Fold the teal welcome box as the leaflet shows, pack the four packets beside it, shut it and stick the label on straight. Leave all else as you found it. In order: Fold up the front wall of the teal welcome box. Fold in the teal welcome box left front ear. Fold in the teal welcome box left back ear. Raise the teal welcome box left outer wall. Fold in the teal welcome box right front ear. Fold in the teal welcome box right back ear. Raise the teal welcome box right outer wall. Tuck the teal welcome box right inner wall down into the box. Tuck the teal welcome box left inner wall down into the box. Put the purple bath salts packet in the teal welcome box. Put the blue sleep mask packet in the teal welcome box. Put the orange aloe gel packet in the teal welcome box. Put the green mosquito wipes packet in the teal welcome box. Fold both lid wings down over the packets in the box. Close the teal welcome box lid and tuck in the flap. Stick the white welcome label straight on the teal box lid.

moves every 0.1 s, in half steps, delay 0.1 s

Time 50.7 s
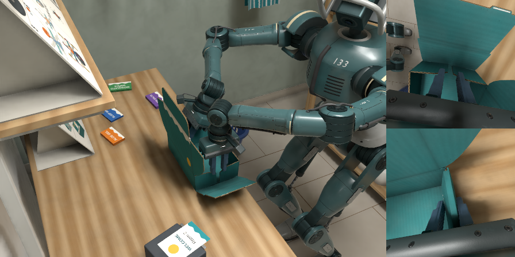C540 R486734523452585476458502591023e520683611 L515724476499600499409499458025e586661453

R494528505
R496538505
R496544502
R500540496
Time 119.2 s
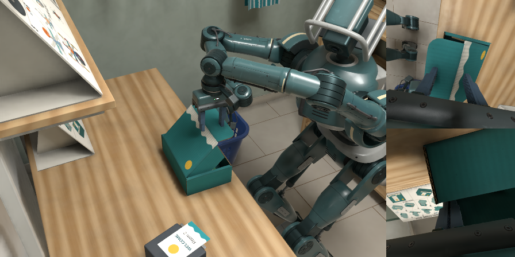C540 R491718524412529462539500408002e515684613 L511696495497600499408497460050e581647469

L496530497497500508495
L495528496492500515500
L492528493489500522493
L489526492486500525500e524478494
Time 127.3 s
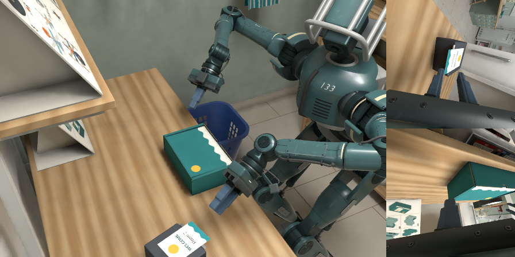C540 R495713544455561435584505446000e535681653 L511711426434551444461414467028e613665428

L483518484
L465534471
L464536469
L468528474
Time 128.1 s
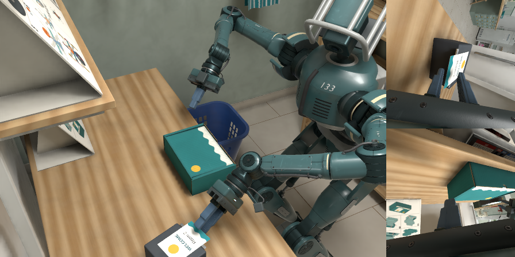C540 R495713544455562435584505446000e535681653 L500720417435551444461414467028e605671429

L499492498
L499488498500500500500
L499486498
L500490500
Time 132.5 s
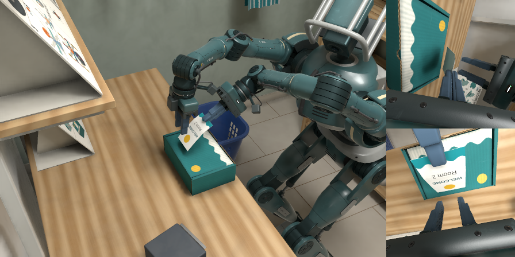C540 R488701498491599496543500410030e530664563 L505700506422550463455413479000e583647466

R504542503 L504546503
R504542503 L506546503
R503542501 L510546506
R504542500 L512544505
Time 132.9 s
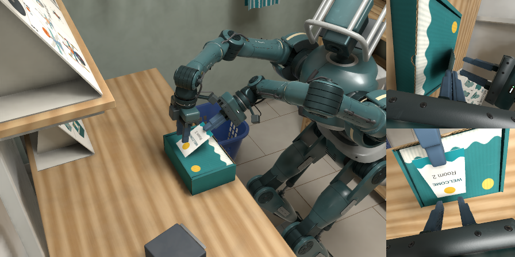C540 R488710499491599496543500410030e526666567 L506710507422550463455413479000e579651467

R504540503 L512544505
R501534502 L506528503e491508505
R501526502 Le497500504
R503520501
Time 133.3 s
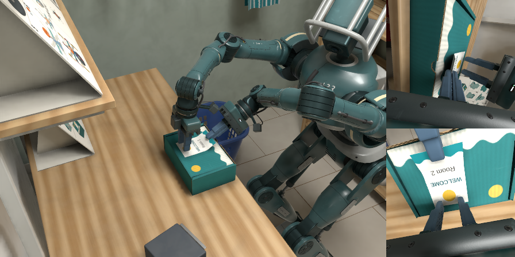C540 R489719499491599496543500410030e524669570 L508719508422550463455413479000e576655468

R500516500 L500500500502500499512
R500514500 L500498500
R499514498500500500500
hold
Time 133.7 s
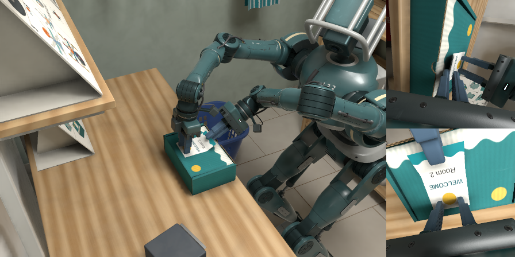C540 R489721499491599495543500410030e523670570 L508719508422550463455413478011e576654468

L503496501
L512492505
L527484513
L538478516
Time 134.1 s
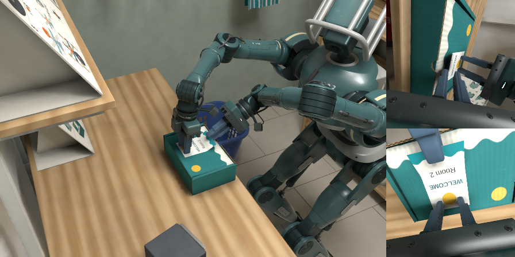C540 R489721499491599495543499409030e523670571 L510718509422550464455414478012e577654468

L541476514
L547472495
L553464477e542466473
L559458467
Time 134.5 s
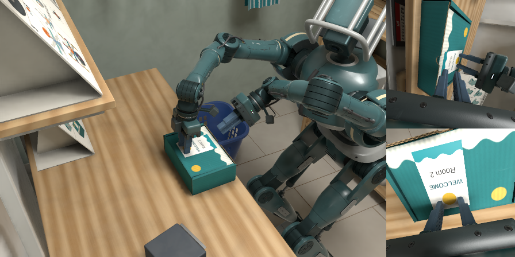C540 R489721499491599495543499409030e523670571 L519712511422550464455413479012e580649467

R499512498 L561456461
R499498498 L541470471
R502482499 L514490488
R529478512
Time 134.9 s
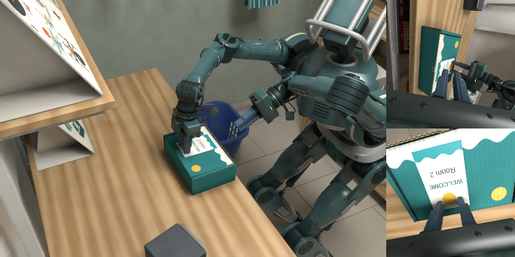C540 R489721499491599495543500409030e524670570 L532703504421550464455413479012e592643459

R561490531e492464554
R552512527
R522530511
R503528501
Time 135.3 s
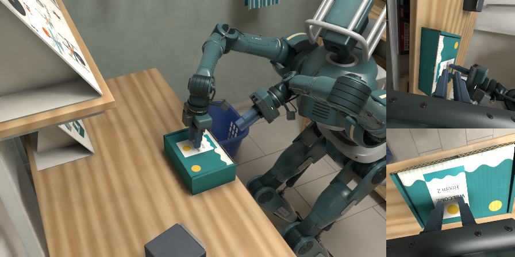C540 R498719503490599495543500410030e523665578 L532703504421550464455413479012e592643459

hold
R498498501
R501482502
R529478512
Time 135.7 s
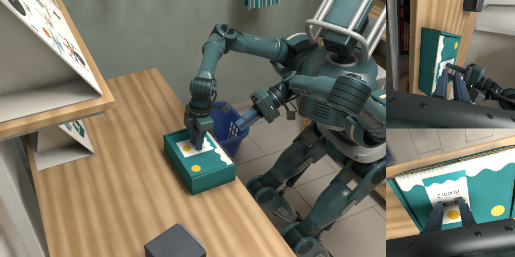C540 R499721504491599495543500409030e522666579 L532703504422550464455414479012e592643459

R562490528
R552512525
R520528512
R503526501
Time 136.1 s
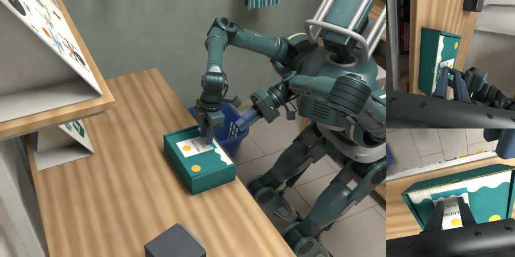C540 R508720508490599495543500410030e522662584 L532703504421550464455413479012e592643459

R500510500500500500530 L500500500500500500540
R492480506 L502496495500500500540
R485442515502500499500 L505490488500500500540
R469426536 L506484486500500500537
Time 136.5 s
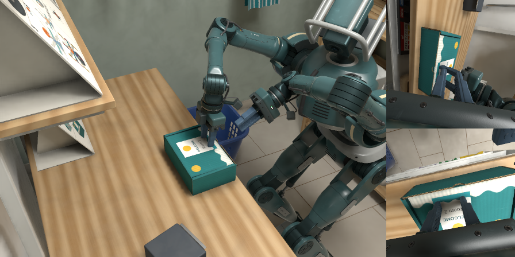C540 R507720509490599495543500410043e522663585 L532703503422550464455414479022e592643458

R454438558 L507484487
R441448569 L505486488
R441450567 L507486487
R462468545 L504490491
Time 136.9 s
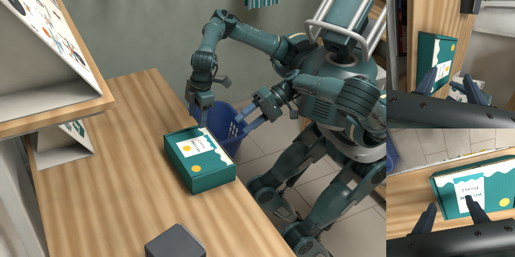C540 R498706520490599495543500410060e522659595 L533699500421550464455414479058e596642455

R486488516
L499500498
hold
hold
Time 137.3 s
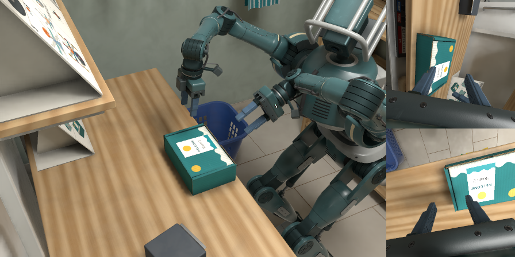C540 R493702526490599495543500410060e522658598 L534698499421550464455414479059e598642454

hold
hold
hold
hold
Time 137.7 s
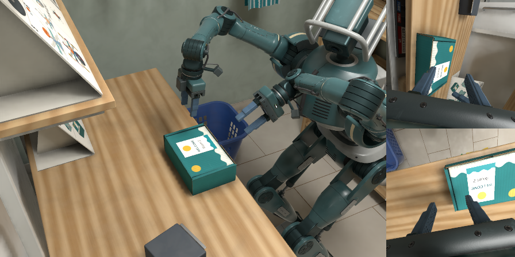C540 R493702526490599496543500410060e522658598 L534698499421550464455413479059e598642454

hold
hold
hold
hold
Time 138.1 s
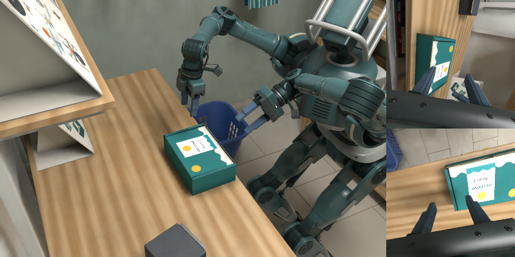C540 R493702526490599496543500410060e522658598 L534698499421550464455413479059e598642454

done
